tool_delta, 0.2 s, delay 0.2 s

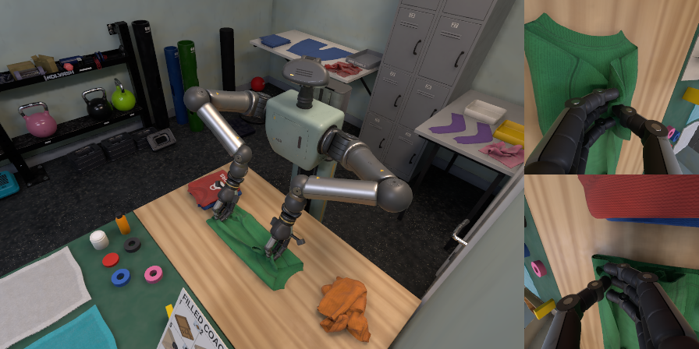R -155 992 845, -36 85 -37, 62 52 58, 0, tips 0 -10 145, 23 -1 144, 0 7 148, -23 -2 144. L 65 962 642, -33 89 -32, -64 -46 -61, 0, tips 0 10 144, 23 1 144, 0 -8 149, -23 3 144. Base. Camera 1824, 2 66 75, 100 -3 0

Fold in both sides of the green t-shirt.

R500500500t500511495i500499499m500490496r500500499 L500475511493501500499t500492496i500501499m500511495r500500500
